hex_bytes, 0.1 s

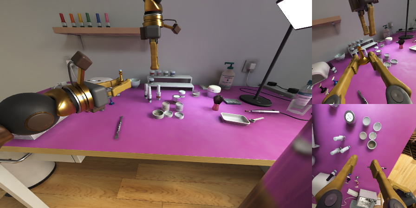R -4 54 445, 4 100 7, -7 7 -100, 36. L -109 101 333, 50 0 87, 87 0 -50, 22. Camera 283, 1 47 88, 100 -1 0

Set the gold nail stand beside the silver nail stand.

7578D27AF7E98068CCA4F800800800800800800E39
